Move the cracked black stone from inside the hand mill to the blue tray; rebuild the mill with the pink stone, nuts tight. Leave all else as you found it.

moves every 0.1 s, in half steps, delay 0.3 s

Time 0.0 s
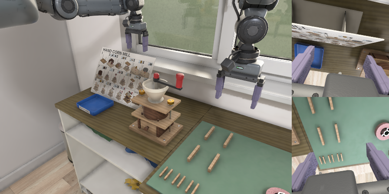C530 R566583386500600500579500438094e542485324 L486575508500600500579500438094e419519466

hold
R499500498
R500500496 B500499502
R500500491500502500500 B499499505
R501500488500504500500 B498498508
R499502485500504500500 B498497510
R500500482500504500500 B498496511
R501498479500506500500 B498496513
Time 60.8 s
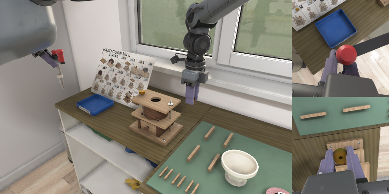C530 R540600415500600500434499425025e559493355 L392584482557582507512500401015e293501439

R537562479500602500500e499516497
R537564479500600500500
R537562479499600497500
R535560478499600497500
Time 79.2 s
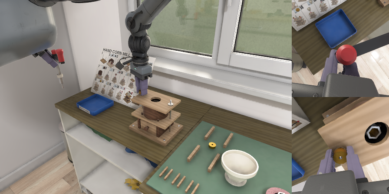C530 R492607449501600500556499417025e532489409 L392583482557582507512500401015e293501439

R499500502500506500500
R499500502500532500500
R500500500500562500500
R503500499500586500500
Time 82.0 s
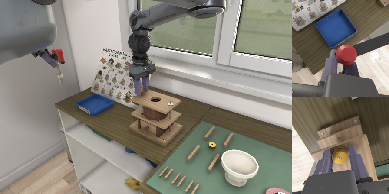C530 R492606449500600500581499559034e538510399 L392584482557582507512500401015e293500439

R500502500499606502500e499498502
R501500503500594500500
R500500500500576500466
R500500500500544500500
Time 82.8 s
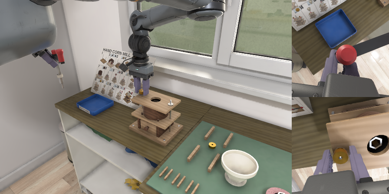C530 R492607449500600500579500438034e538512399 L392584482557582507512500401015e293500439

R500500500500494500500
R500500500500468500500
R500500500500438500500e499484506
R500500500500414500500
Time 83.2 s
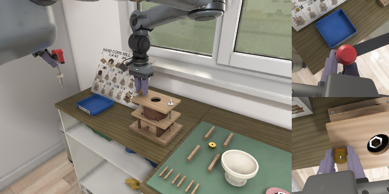C530 R492607449500600500579500438026e538512399 L392584482557582507512500401015e293500439

R500500500500398500500
R500500500500392500500
R500500500500390500500e497478510
R500500500500390500500
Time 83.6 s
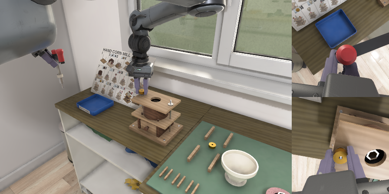C530 R492606449500600500599500485026e538509400 L392583482557582507512500401015e293500439

R500500500500390500500
R500500500500390500500e498476508
R500500500500390500500
R500500500500390500500
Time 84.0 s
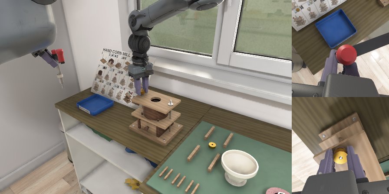C530 R492606449500600500578500563026e538505401 L392584482557582507512500401015e293500439

R500500500500390500500e495476509
R500500500500390500500
R500500500500390500500
R500500500500392500500e493476508
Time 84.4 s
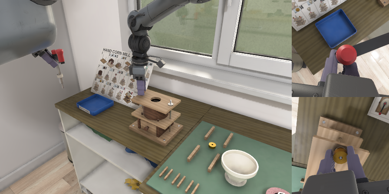C530 R492606449500600500506500600026e537501403 L392584482557582507512500401015e293500439

R500500500500392500500
R500500500500390500500
R500500500500390500500e496490503 Le500500500
R500500500500390500500e500502500
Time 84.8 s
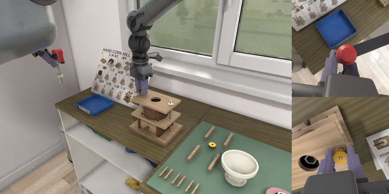C530 R492606449500600500430500572026e535495405 L392583482557582507512500401015e293500439

R500500500500390500500
R500500500500390500500e499500502
R500500500500390500500e502504501
R500500500500390500500e500504500
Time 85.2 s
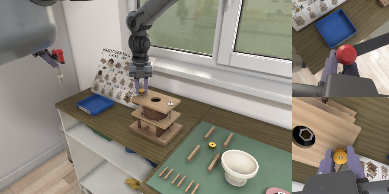C530 R492606449500600500400500496026e534493406 L392584482557582507512500401015e293500439

R500500500500390500500e499500502
R500498500500390500500e500500500
R500496500500390500500e500500500
R500496500500390500500
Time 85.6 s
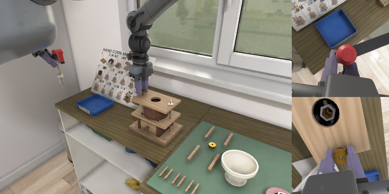C530 R492606449500600500436500424026e534493407 L392583482557582507512500401015e293500439

R500494500500394500500
R500492500500406500500
R500492500500424500500
R500492500500454500500
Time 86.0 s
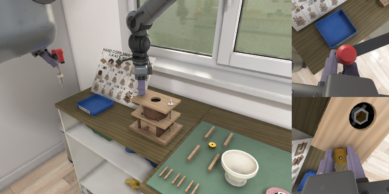C530 R492606449500600500513500401026e534492407 L392583482557582507512500401015e293500439

hold
hold
hold
R500492500500500500510
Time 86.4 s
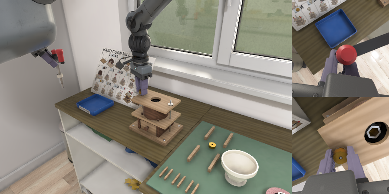C530 R492606449500600500556500417026e532489409 L392583482557582507512500401015e293500439

R500492500500500500508
hold
R500492500500502500500
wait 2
R500500500500518500500
R500500500500546500500
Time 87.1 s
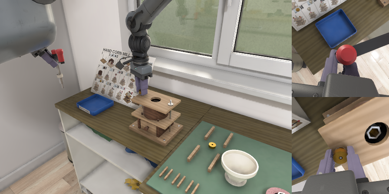C530 R492606449500600500556500417033e532488409 L392583482557582507512500401015e293500439

R500500500500574500500
R499500502500596500500
R499500502500606500500e507520495
R500502500500608500500
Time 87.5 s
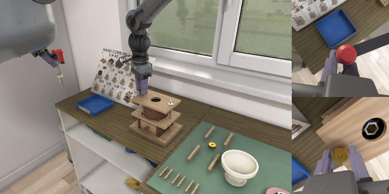C530 R492605449500600500542500409034e533489408 L392584482557582507512500401015e293500439

R500500500500608500500
R500500500500608500500
R499500502500608500500
R500502500500608500500
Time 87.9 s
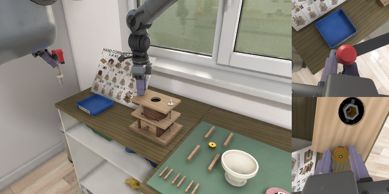C530 R492605449500600500467500405034e535494406 L392584482557582507512500401015e293500439

R500502500500608500500e504520493
R500500500500608500500
R499500502500608500500
R500502500500610500500
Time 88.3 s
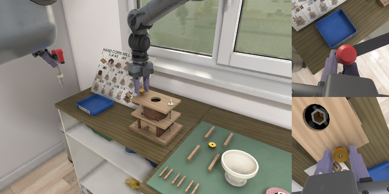C530 R492605449500600500409500459034e537500403 L392584482557582507512500401015e293500439

R499500502500610500500
R499500502500608500500e500516496
R502502501500608500500
R502500501500608500500
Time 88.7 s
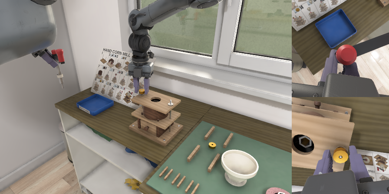C530 R492606449500600500408500540034e538505401 L392584482557582507512500401015e293500439

R500500500500608500500
R499500502500608500500e499500502
R500502500500608500500e501490503
R500500500500608500500
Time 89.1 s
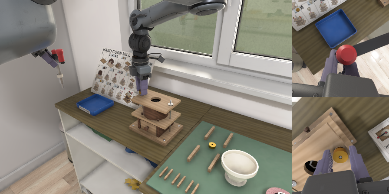C530 R492606449500600500467500594034e539509399 L392584482557582507512500401015e293500439

R498502499499610502500e499500502
R500502500500608500500
R501498503500608500500e499498502
R500500500499610502500e498496503
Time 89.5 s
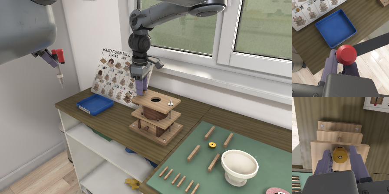C530 R492606449500600501546499589034e539510399 L392583482557582507512500401015e293500439

R499500502500600500500
R500502500500586500500
R500500500500560500466
R502500501500528500500
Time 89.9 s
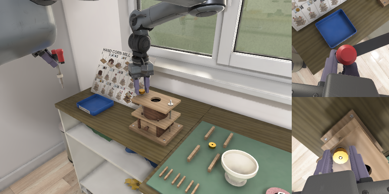C530 R492606449500600500597500526034e538509400 L392583482557582507512500401015e293500439

R500500500
hold
hold
hold
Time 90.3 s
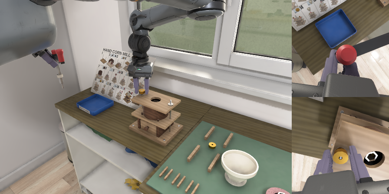C530 R492606449500600500598500481034e538512399 L392584482557582507512500401015e293500439

R499500502500482500500e501488503
R499500502500452500500
R499498502500426500500
R499498502500406500500
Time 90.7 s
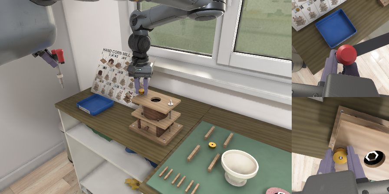C530 R492606449500600500598500480026e538512399 L392584482557582507512500401015e293500439

R499498502500394500500
R499498502500390500500e497478510
R499498502500390500500
R499498502500390500500
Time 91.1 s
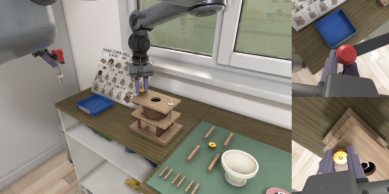C530 R492606449500600500595500531026e538509400 L392584482557582507512500401015e293500439

R499500502500390500500e498476508
R499498502500390500500
R500498500500390500500
R500498500500392500500e495474509
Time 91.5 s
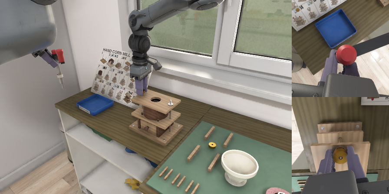C530 R492606449500600500541500591026e538505401 L392584482557582507512500401015e293500439

R500498500500392500500
R500500500500390500500
R500500500500390500500e492476509
R500500500500390500500
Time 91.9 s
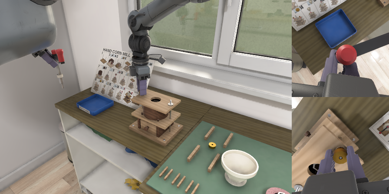C530 R492606449500600500460500592026e537499404 L392583482557582507512500401015e293500439

R500500500500390500500
R500498500500390500500e495492504
R500498500500392500500e500500500
R500496500499392502500e500498500
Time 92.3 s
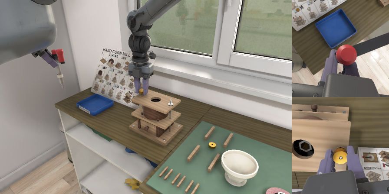C530 R492606449500600500405500532026e535494406 L392584482557582507512500401015e293500439

R500496500500390500500e501496498 Le500500500
R500494500500390500500e500498500
R500496500500398500500
R500496500500414500500e499494502
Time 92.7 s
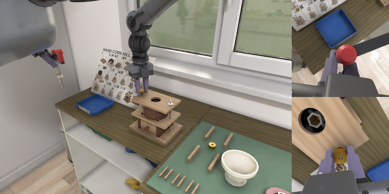C530 R492606449500600500412500452026e534493407 L392584482557582507512500401015e293501439

R502498501500440500500e504506497
R500500500499472502500
hold
hold
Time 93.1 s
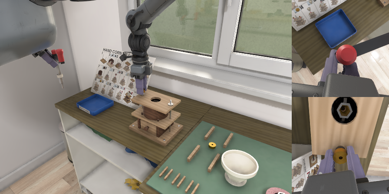C530 R492605449500600500469500405026e534492407 L392583482557582507512500401015e293500439

R501482503
R503466499
R509454489501502498500
R516452472500508500500
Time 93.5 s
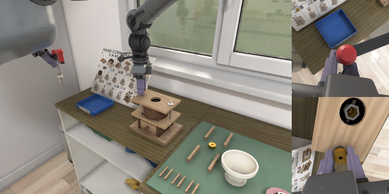C530 R492605449500600499481499402026e535493406 L392584482557582507512500401015e293500439

R532466447500528500500
R546486425500548500500
R552498412500556500500
R553498408500554500500
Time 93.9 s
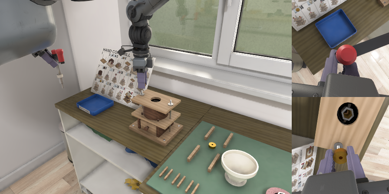C530 R494596446500600500478500402026e538487402 L392583482557582507512500401015e293500439

R555498409497550501500
R555500409497550501500
R554502411500552500500
R554504411500552500500
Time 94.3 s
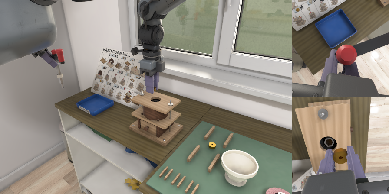C530 R505594428500600500443500418026e551488383 L392583482557582507512500401015e293500439

R553518413500554500500
R551534416500556500500
R544554426498556499500e497532407
R539570435498554499500e496526434
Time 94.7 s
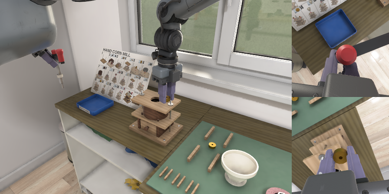C530 R517594408499600500416499446026e559491357 L392583482557582507512500401015e293500439

R537580443500552500500e492518452
R536582449501550498500
R532586447501550498500
R530584450502550501500
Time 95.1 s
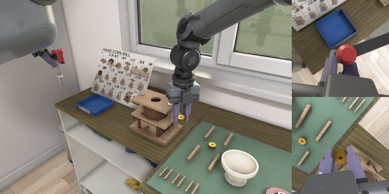C530 R527606391499600499401499486026e559497337 L392584482557582507512500401015e293500439

R525574459502546501500
R519562470500538500500
R512556482500522500500
R507554488e498528520
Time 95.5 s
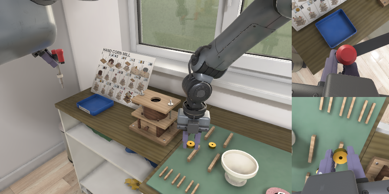C530 R534625379499600500403499524026e558500333 L392584482557582507512500401015e293500439

R503546495e497528517
R502538497e497524517
R502526501
R500516500
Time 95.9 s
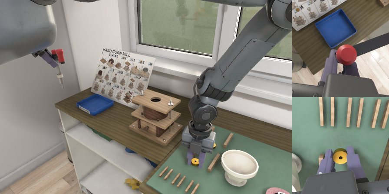C530 R538638374499600500409499542026e558505337 L392584482557582507512500401015e293500439

R499508502
hold
hold
R500500500500500500510
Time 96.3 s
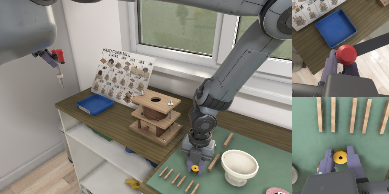C530 R538644374499600500409499541026e557509340 L392584482557582507512500401015e293500439

R500500500500500500508
hold
hold
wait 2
R500492500
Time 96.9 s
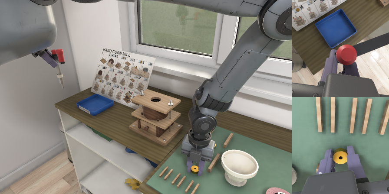C530 R538645374499600500409499541033e557509341 L392584482557582507512500401015e293500439

R500478500
R501458503
R498440508
R492430514500514500526
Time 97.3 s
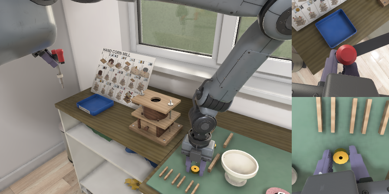C530 R538644374499600500409499541034e558509340 L392584482557582507512500401015e293500439

R486424524500536500500
R480418535500554500500
R478416543500562500500
R475414548498564499500
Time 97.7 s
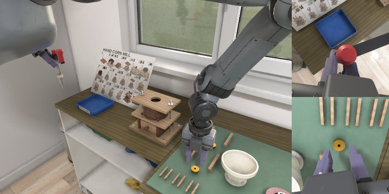C530 R537632375499600500411499545034e558503333 L392584482557582507512500401015e293500439

R474414547497566501500
R471420552499570502500
R467428559500574500500
R460442572500574500500
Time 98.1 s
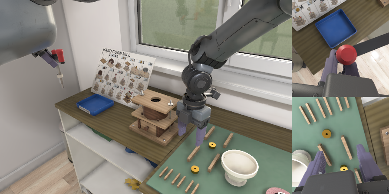C530 R533613384500600501438500579060e558499330 L392584482557582507512500401015e293500439

R457460581499572502500e505502597
R454478587497568501500e503504609
R453492588498566499500
R450502585500564500500
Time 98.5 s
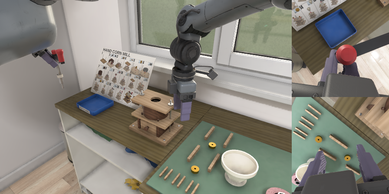C530 R525597397500600501488499599060e559499338 L392584482557582507512500401015e293500439

R455502580500560500500
R464502565500548500500e480496581
R475502545502534501500e486486554
R488500525502520501500e493492526
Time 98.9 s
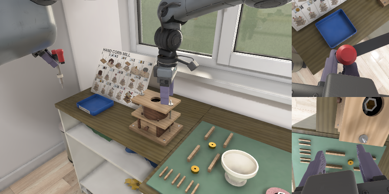C530 R515595415500600500537500593060e557501362 L392584482557582507512500401015e293500439

R495500509e495504509
Re499502502 Le499504497
hold
hold
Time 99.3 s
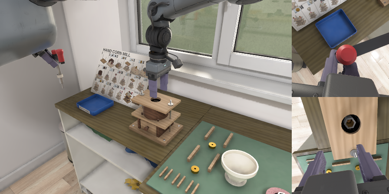C530 R509595426500600501561500579060e554500375 L392584482557582507512500401015e293500439

hold
hold
R490510506
R478522511
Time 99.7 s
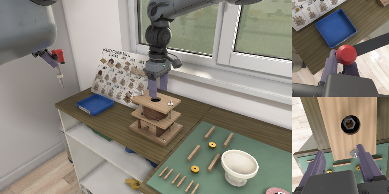C530 R509595426500600501562499579060e554500375 L392584482557582507512500401015e293501439

R468532512
R467534514
R474534510
R484530507
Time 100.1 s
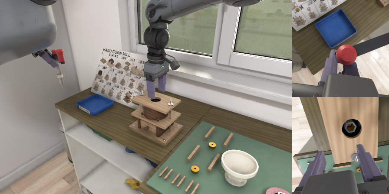C530 R507597427500600501561500579060e553502377 L392584482557582507512500401015e293501439

R492528502
R496526503
R499526502
R499522502
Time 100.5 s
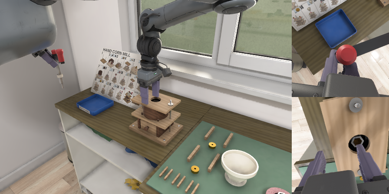C530 R501605429500600501561500579060e550506383 L392584482557582507512500401015e293501439

R499512502
R500504500
hold
R500500500500502500460
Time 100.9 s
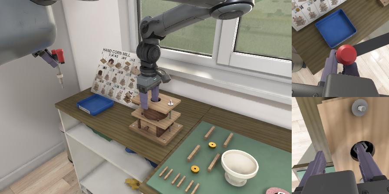C530 R501610430500600501561500579060e549509384 L392584482557582507512500401015e293501439

R500500500500500500460
R500500500500500500460
hold
R500500500500500500460
R500500500500500500463
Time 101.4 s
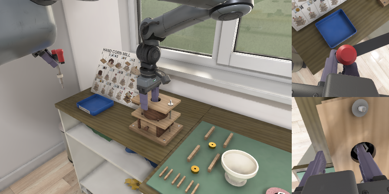C530 R501611430500600501562499579060e549509384 L392584482557582507512500401015e293501439

hold
hold
hold
hold
